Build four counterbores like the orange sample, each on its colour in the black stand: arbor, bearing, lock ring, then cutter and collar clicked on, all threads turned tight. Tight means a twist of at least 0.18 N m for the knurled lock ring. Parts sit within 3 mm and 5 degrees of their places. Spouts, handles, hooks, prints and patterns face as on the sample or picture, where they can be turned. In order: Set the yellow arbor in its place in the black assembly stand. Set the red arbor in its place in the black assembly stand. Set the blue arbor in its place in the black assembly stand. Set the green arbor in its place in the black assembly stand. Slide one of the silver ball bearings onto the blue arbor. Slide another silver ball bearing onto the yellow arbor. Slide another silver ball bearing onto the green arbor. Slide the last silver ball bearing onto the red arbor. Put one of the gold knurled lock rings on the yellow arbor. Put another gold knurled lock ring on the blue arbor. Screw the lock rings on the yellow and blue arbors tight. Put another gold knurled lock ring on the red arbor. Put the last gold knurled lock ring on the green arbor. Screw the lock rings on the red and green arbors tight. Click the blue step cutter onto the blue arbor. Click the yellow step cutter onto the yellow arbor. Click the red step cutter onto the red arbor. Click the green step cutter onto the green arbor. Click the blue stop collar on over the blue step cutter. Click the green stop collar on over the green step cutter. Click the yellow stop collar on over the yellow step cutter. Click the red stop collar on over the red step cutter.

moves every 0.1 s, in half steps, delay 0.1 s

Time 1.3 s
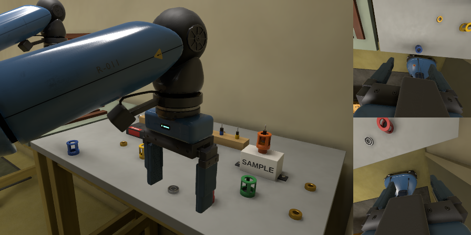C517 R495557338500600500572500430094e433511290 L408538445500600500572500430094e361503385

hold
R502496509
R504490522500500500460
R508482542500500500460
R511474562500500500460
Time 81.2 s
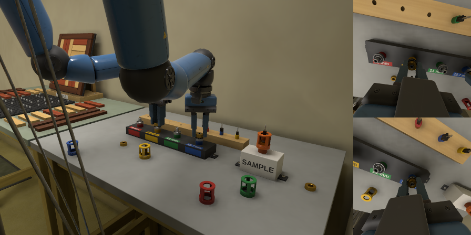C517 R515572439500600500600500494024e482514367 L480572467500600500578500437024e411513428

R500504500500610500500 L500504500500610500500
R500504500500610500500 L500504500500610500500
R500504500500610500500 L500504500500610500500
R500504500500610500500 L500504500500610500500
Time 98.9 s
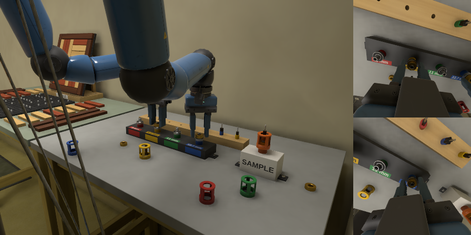C517 R515572439500600500599500512033e482514366 L480572467500600500588500452034e410513428

R500498500500392500500 L500500500498392499500
R500500500500392500500 L500500500500390500500
R498500499500390500500 L500500500500390500500
R498498499500390500500 L501498498500392500500
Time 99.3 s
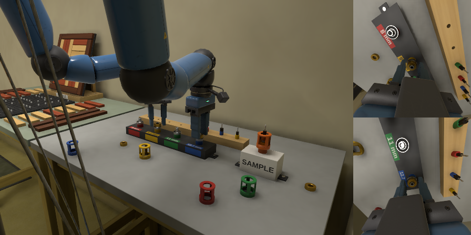C517 R515572439500600500558500582033e482514366 L480572467500600500594500533034e411513428

R500498500500392500500 L500498500500392500500
R500500500500392500500 L500498500500392500500
R500500500500392500500 L500500500500392500500
R500500500500392500500 L500500500500392500500
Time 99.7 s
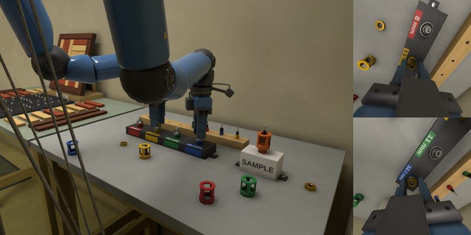C517 R515572439500600500478500597033e482514367 L480572467500600500539500592034e411513428

R500498500500400500467 L500500500500398500466
R500498500500438500500 L500498500500438500500
R500500500500478500500 L498498499500480500500
hold
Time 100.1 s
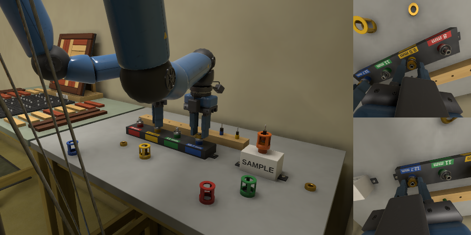C517 R515572439500600499423500564031e482514367 L480572467500600499474501597034e411513428

L500500500502500501500
hold
R500500500500508500500 L500500500500508500500
R500500500500546500500 L500502500500546500500
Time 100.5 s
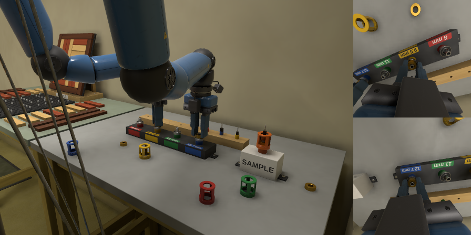C517 R515572439500600500420500560023e482514367 L480572467500600500471500596024e411513428

R500502500500588500500 L500502500500588500500
R500502500500606500500 L500502500500606500500
R500502500500608500500 L500502500500608500500
R500502500500608500500 L500504500500608500500
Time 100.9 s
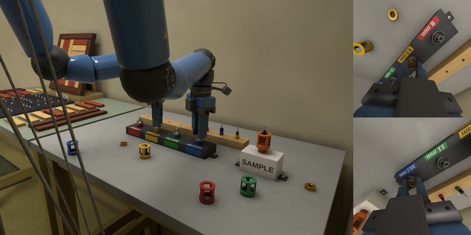C517 R515572439500600500465500594023e482514367 L480572467500600500526500597024e411513428

R500504500500608500500 L500504500500610500500
R500504500500608500500 L500504500500610500500
R500504500500610500500 L500504500500610500500
R500504500500610500500 L500504500500608500500
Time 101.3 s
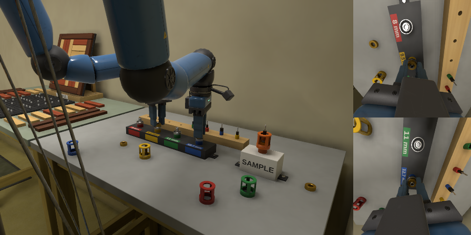C517 R515572439500600500536500593023e482514367 L480572467500600500584500555024e411513428

R500504500500608500500 L500506500500610500500
R500506500500608500500 L500506500500610500500
R500506500500608500500 L500506500500608500500
R500506500500608500500 L500506500500608500500
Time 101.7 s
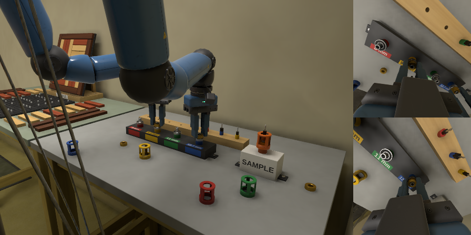C517 R515572439500600500597500526023e482514367 L480572467500600500593500464024e411513428

R500506500500608500500 L500508500498610499500
R500508500498610499500 L500508500500610500500
R500508500498610499500 L500508500500608500500
R502508501500608500500 L500508500499610502500
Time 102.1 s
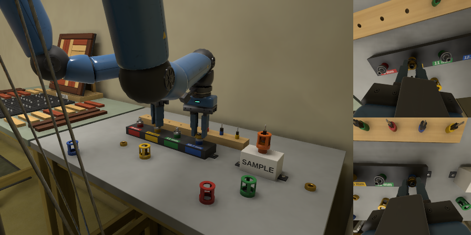C517 R515572439500600500584500446023e482514367 L480572467500600500537500407024e411513428

R502508501500608500500 L500508500499610502500
R502508501500610500500 L500510500500610500500
R502510501500608500500 L500510500500608500500
R502510501500608500500 L500510500500608500500
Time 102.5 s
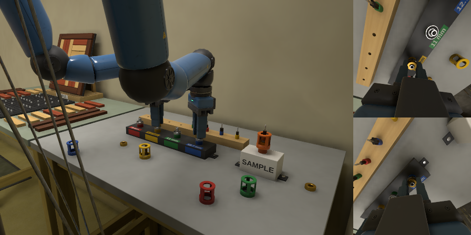C517 R515572439500600500516500401023e482514367 L480572467500600500455500411024e411513428

R500510500500608500500 L500510500499610502500
R500510500500608500500 L500510500499610502500
R500510500500610500500 L500510500500608500500
R501510498499610502500 L500510500500608500500
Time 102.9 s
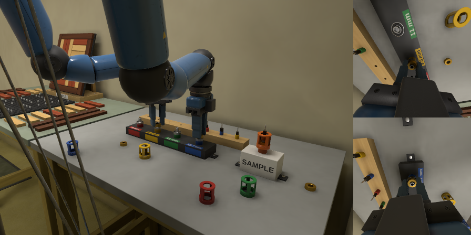C517 R515572439501600500438500422023e482514367 L480572467500600500404500473024e411513428

R501510498499608502500 L500510500500610500500
R501508498500608500500 L500510500500610500500
R501508498500602500500 L500508500500602500500
R500508500498564501500 L500508500499564502500
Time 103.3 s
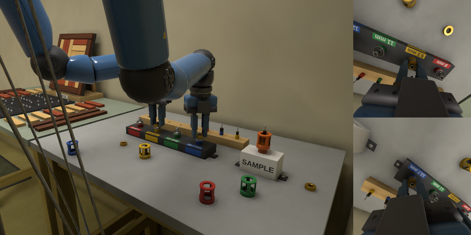C517 R515572439500600500400500494023e482514366 L480573467501600500415500553024e411513428

R500508500498522501500 L500508500499522502500
R501508498
hold
hold
